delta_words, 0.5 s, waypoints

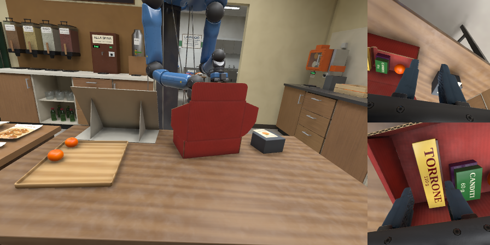R 61 325 855, 0 100 -6, 96 2 27, 52. L 226 186 1121, 11 97 -24, 92 0 40, 34. Base. Camera 424, 2 32 95, 100 -6 0

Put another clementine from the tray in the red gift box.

R left 119 up 37 near 28 tipaway 6 cw 13 tipleft 6 open 14 L right 0 B500500500
